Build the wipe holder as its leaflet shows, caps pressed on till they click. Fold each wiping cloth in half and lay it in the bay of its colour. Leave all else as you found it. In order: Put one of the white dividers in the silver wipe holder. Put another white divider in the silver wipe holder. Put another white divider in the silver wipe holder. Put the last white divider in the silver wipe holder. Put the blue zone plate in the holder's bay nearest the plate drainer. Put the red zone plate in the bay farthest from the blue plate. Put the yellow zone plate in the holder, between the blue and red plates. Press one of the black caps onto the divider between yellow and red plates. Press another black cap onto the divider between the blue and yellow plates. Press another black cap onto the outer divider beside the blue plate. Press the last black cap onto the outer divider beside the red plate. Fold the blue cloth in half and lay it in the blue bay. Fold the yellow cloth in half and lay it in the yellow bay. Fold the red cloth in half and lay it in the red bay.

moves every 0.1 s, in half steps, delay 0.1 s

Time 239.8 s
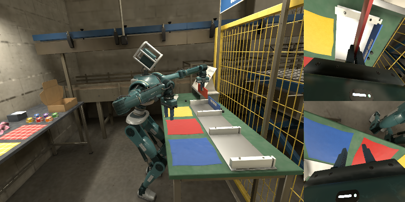C517 R525606479499600500449499586046e455572457 L618600614500600499600500498005e579567675

B507475501
B508473501
B509470500
B509468500
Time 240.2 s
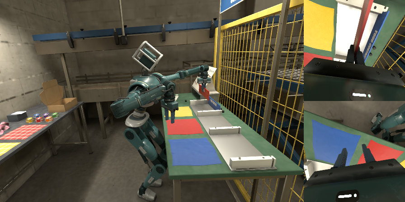C517 R524606467499600500449499586046e455572446 L618600603500600499600500498005e579567664

B510466500
B510465500
B511464500
B511463501
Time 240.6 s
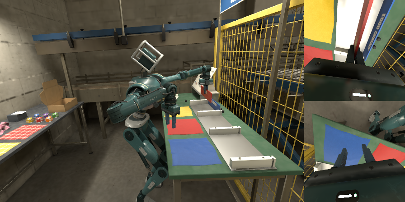C517 R524606452499600500449499586046e454572430 L618600587500600499600500498005e578567649

B511462501
B511462500
B511463500
B511463500
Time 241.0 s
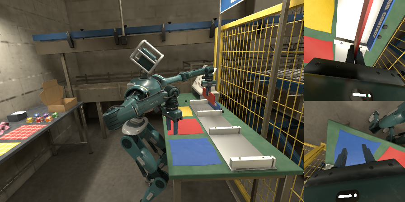C517 R524606434499600500449499586046e454572412 L617600570500600499600500498005e578567631

B511464500
B510465500
B510466501
L500498500 B509468501
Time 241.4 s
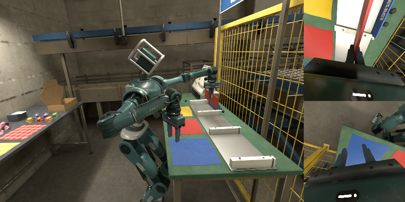C517 R523606417499600500449499586046e454572395 L617600553500600499600500498005e577567614

B509471500
B508473500
B507476500
B506478500
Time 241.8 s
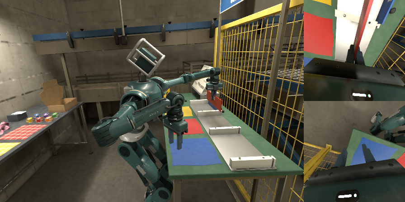C517 R523606403499600500449499586046e454572381 L617600539500600499600500498005e577567600

B505481500
B505485500
B504488500
B503491500
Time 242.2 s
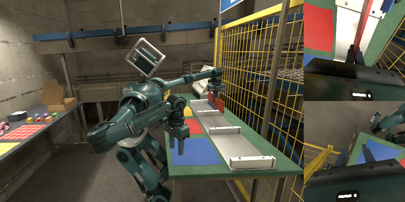C517 R523606394499600500449499586046e454572373 L616600530500600500600500498005e577567591

B501495500
hold
hold
B501499501
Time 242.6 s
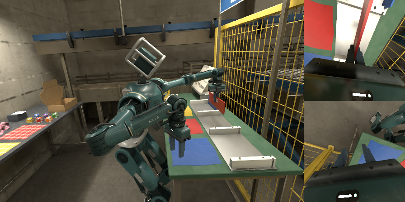C517 R523606392499600500449499586046e454572370 L616600528500600500600500498005e577567589

B501497500
B501496500
B501496500
B501495500
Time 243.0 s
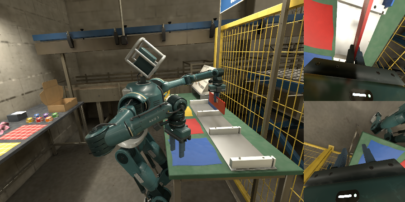C517 R523606391499600500449499586046e454572369 L616600527500600499600500498005e577567588

B502494500
B502494500
B502493500
B502492500
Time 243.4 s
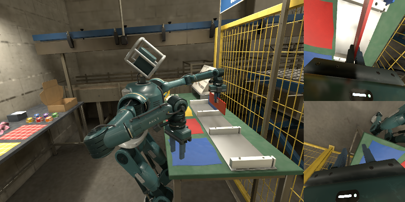C517 R523606388499600500449499586046e454572366 L616600524500600499600500498005e577567585

B503492500
B503492500
B502491500
B502490500
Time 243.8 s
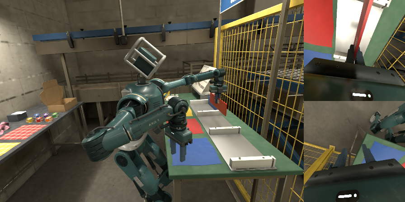C517 R523606385499600500449499586046e454572363 L616600521500600499600500498005e577567582

B503490500
B503490500
B503490500
B503490501
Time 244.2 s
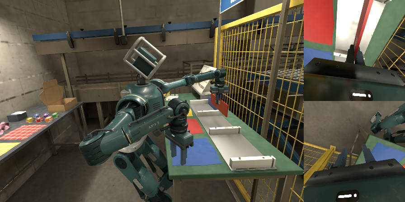C517 R523606380499600500449499586046e453572358 L616600516500600499600500498005e576567577

B503490501
B503490500
B503491500
B503491500
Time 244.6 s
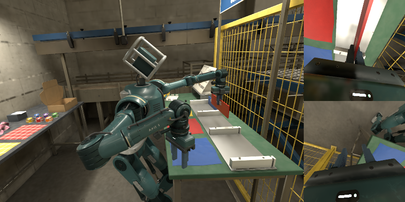C517 R523606375499600500449499586046e454572353 L616600511500600499600500498005e576567573

B503491500
B502491500
B502491500
B502492500
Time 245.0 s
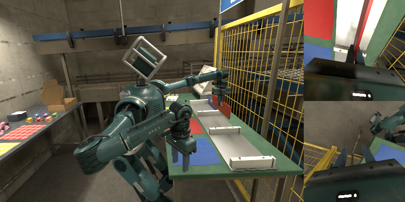C517 R523606371499600500449499586046e454572349 L616600507500600499600500498005e576567568

B502493500
L500500500 B502494500
B502494500
B502495500
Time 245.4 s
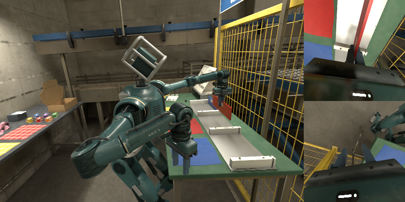C517 R523606368499600500449499586046e453572346 L616600504500600499600500499005e576567565

B501496500
B501497500
B501497500
hold
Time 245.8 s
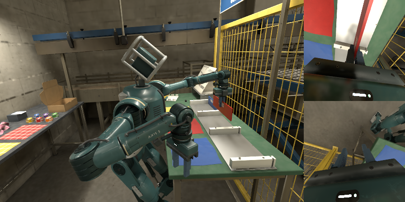C517 R523606366499600500449499586046e453572344 L616600502500600499600500498005e576567563

hold
hold
hold
hold
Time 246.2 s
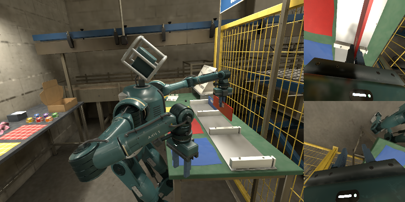C517 R523606366499600500449499586046e453572343 L616600501500600499600500498005e576567563

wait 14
L503500506500498500500 B498500498
L506500511 B496500494
L508498517500496500500 B493500489
L511498523500494500500 B491500486
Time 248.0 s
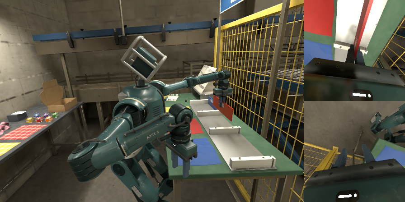C517 R521606365499600500449499586046e452572344 L616600502500600499600500499005e576567563

L513498527500492500500 B489500483
L516498530500492500500 B488500481
L517500531500492500500 B487500480
L516500533500492500500 B487501480
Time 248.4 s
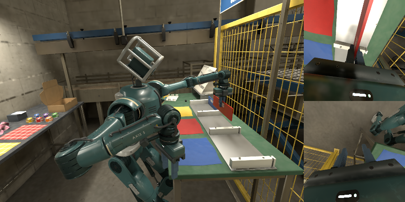C517 R511606365499600500454499589046e440572347 L616600502500600499600500499005e574567561

L514500531501492499500 B487501481
L514500528501492499500 B488500482
L513500524500494500500 B490500484
L511498517500496500500 B492500488
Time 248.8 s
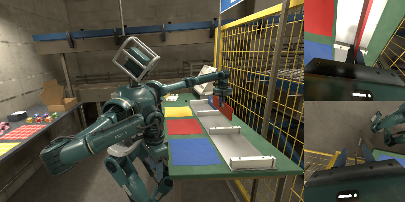C517 R499606365499600500459499591046e427572351 L615600502500600500600500499005e573568560

L508500514 B495500492
L504500507500498500500 B497500495
hold
L500498500
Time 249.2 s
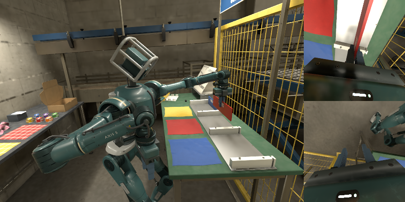C517 R493606365499600500462499592046e421572354 L615600502500600500600500499005e572568560

L499498504 B501500498
L499500507 B500500496
L499500510500498500500 B500500495
L499498513500496500500 B499500494
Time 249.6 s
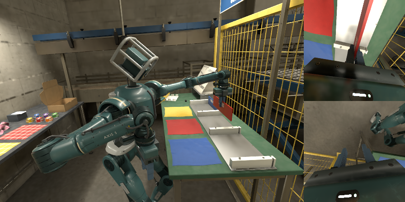C517 R493606365499600500463499593046e420572354 L616600502500600500600500498005e572568560

L499498516 B499500493
L497500517500498500500 B500500492
L497500520500496500500 B500500491
L499500521500494500500 B499500490
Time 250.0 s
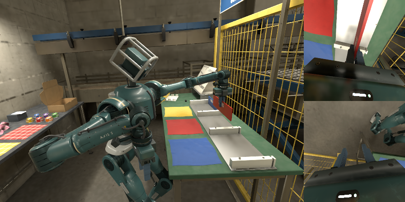C517 R490606365499600500464499593046e418572355 L615600502500600500600500498005e573568560

L497498525500494500500 B499499488
L497498528500496500500 B500499487
L497500528500496500500 B500500487
L496500530500494500500 B499500486
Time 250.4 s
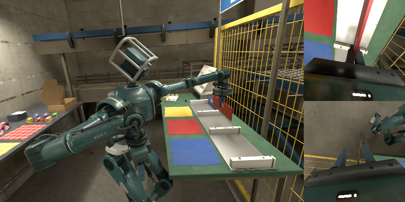C517 R485606364499600501468499595046e413572356 L615600502500600500600500499005e573569560

L494498534500492500500 B499500484
L494498534500492500500 B499500483
L497500537500494500500 B499500483
L496500541500494503500 B499500482
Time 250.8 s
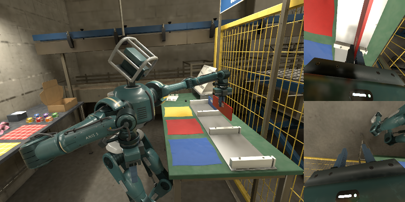C517 R479606363499600501472499596046e406572359 L615600502500600499600500499005e574569561

L493498541500492500500 B499500481
L493500541500492500500 B499500481
L496500544500492500500 B500499480
L494500545500490500500 B500499479
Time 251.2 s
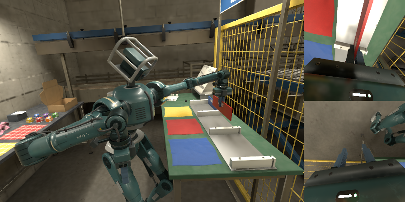C517 R472606362499600501478499598046e399572363 L615600503500600499600500499005e574570562

L494498545501490501500 B499500478
L494498548501492501500 B498500478
L494500548500492500500 B499500478
L493500547500490500500 B499500477
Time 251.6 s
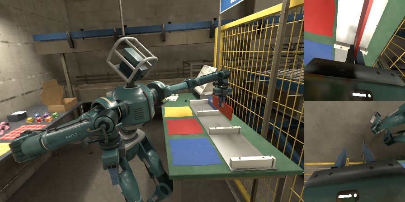C517 R463606362499600501485499599046e391572368 L615600503500600500600500499005e574571561

L493500549500490500500 B499500476
L493500552500490500500 B499499476
L493498552500490500500 B499499477
L493498549500490500500 B499500476
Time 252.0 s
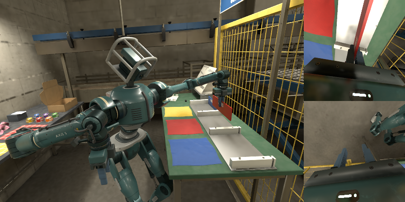C517 R454606363499600501492499600046e382572374 L615600504500600499600500500005e574571562

L493498549500490500500 B499500476
L493500552500490500500 B499500476
L493500552500490500500 B499500476
L491500551500490500500 B499500475
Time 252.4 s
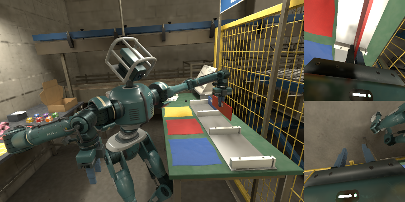C517 R445606364499600501499499600046e374572380 L615600504500600499600500500005e573572561

L493500552501490501500 B499499475
L493498552501490501500e475508531 B499499476
L493498549500490500500e475510531 B499500477
L493500549500490500500e473508530 B499500477
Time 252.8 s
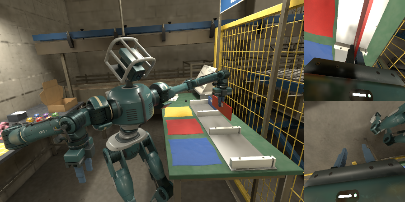C517 R435606366500600501507499600046e366572387 L615600504500600500600500500005e573573560

L493500549500490500500e470506530 B499500476
L491500548500492500500e470506527 B499500477
L493498547500492500500e472508525 B499500478
L494500548500490500500 B499499478
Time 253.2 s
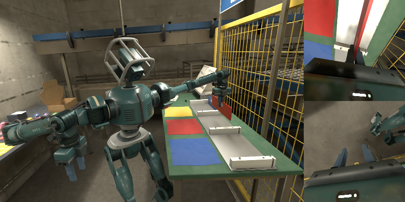C517 R427606369500600501514499599046e359572395 L615600504500600499600500500005e572574559

L494500545500490500500 B499499478
L493498544500492500500 B499500479
L494498542501492501500 B499500480
L496500541501492501500 B499500481
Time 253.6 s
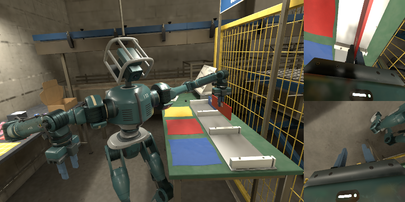C517 R418606371500600501521499598046e353572403 L615600505500600499600500501005e570576558

L494500540500492500500 B499500481
L493500538500492500500 B499500482
L494500537500494500500 B499499483
L497498534500494500500 B499499484
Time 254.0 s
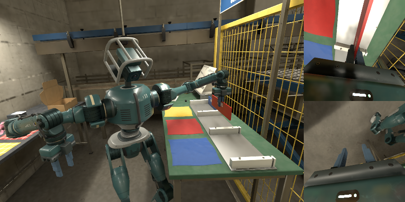C517 R412606375500600501527499596046e348572409 L615600505500600499600500501005e569576557

L496498533500494500500 B499500485
L494500531500494500500 B499500486
L497500528500494500500 B500500486
L497498525500494500500 B500500487
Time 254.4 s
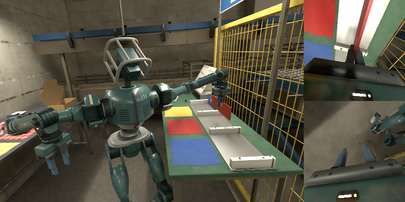C517 R406606377500600501531499595046e344572415 L615600506500600499600500501005e568577556

L497500523 B500500489
L497500523500496500500 B499500490
L497500520500496500500 B499500491
L497498517500496500500 B500500492
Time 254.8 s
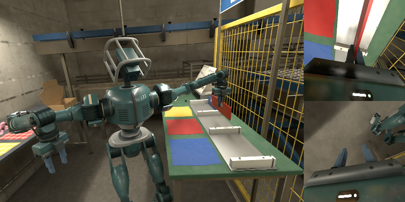C517 R402606380500600501535499594046e342572420 L615600505500600499600500501005e567577555

L497498514 B500500493
L499500510501498499500 B500500494
L499500510 B500500496
L499500507500498500500 B500500497
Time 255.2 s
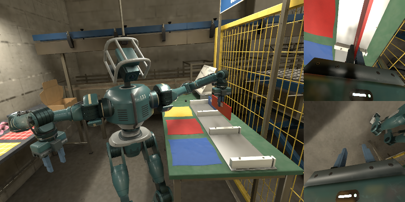C517 R400606381500600501537499593046e340572422 L615600505500600500600500501005e567577554

hold
L500498503 B499500499
hold
hold
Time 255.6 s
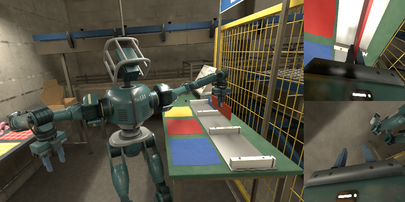C517 R399606381500600501537499593046e340572423 L615600506500600500600500501005e566578554

hold
L504500484e508484494
L510502467e516470490
L516504448e524460479
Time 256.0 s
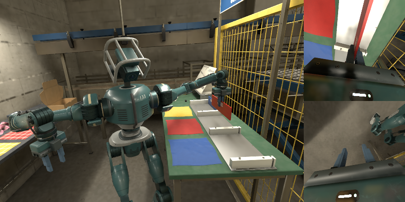C517 R399606382500600501537499593046e340572423 L616600505500600499600500501005e567576554

L521506434501500499500e534456469
L523508429503502500500e540460460
L523508429e541462453
L523506429501500499500e538472453
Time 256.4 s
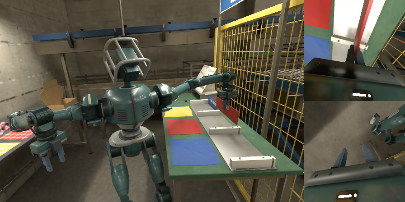C517 R399606382500600501537499593046e340572423 L620602491500600501600500500005e574567547

L523506426e541488448
L523508426501502499500
L524508428
L523506429
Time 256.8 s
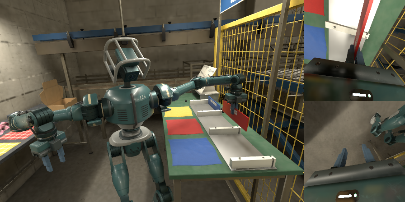C517 R399606382500600501537499593046e340572423 L624604474500600502600500500005e583564535

L521508428501502499500
L524510428
L526514432503502500500
L527526439
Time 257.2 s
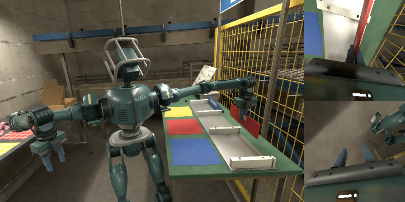C517 R399606382500600501537499593046e340572423 L629606458500600503600500499005e592570519

L530536448501502499500
L527536462
L520528477501500499500
L510514490
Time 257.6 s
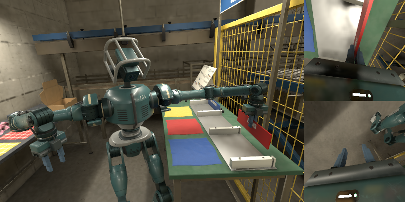C517 R399606382500600501537499593046e340572423 L635613447499600505600501497005e595576506

hold
hold
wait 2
L500500497
L499504496e501496499
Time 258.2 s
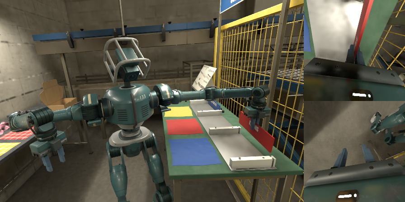C517 R399606382500600501537499593046e340572423 L637615445500600505600500498005e596577504

L496506493e501494499
L497504492
L499504496
L499506499
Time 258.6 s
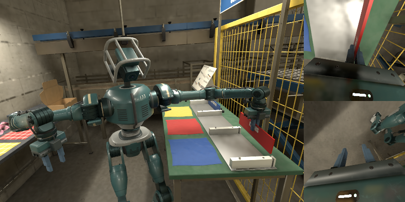C517 R399606382500600501537499593046e340572423 L636616444500600505600500498005e596576503

L500506500
hold
L500502500
hold
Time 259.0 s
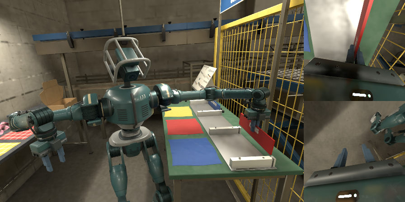C517 R399606382500600501537499593046e340572423 L636617444500600505600500498005e596577503

L500502500
L500504500
hold
L500502500
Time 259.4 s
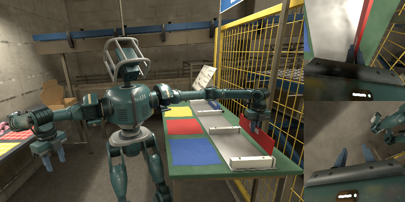C517 R399606382500600501537499593046e340572423 L636618444500600505600500498005e596577503

L500502500
L500504500
hold
L500502500
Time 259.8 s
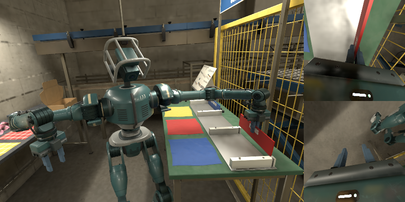C517 R399606382500600501537499593046e340572423 L636619444500600505600500498005e596577503

hold
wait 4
L499500499
L500500497
L500500497
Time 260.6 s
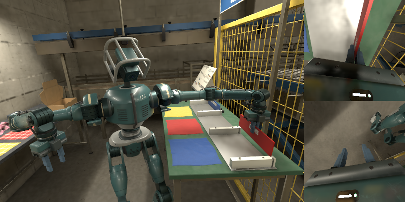C517 R399606382500600501537499593046e340572423 L636619444500600505600500498005e596577503

L500498497
L499498496
hold
L500498497
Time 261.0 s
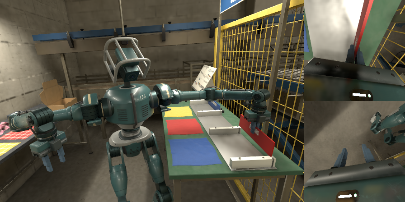C517 R399606382500600501537499593046e340572423 L636619443500600505600500498005e596577503

hold
L500500497
hold
L500500497
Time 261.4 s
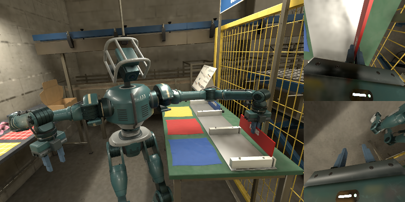C517 R399606382500600501537499593046e340572423 L636619442500600505600500498005e596577502

hold
L500500500
hold
hold
L500498500
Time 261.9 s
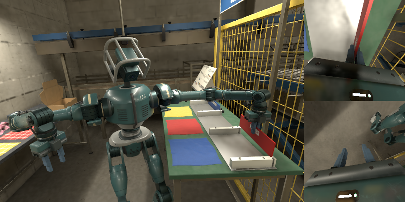C517 R399606382500600501537499593046e340572423 L636619442500600505600500498005e596577502

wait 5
L499500499
hold
L499502499497500500500
L500504500
hold
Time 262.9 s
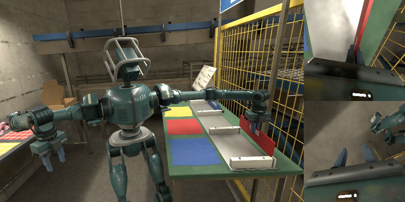C517 R399606382500600501537499593046e340572423 L636620442500600504600500498005e596577503

L500502500
L500502500497500500500
L500502500
L500502500
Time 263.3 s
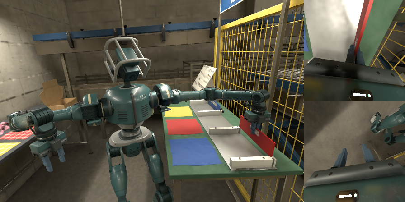C517 R399606382500600501537499593046e340572423 L636620442500600503600500498005e596577503

L500502500497500500500
L500504500
hold
L500502500
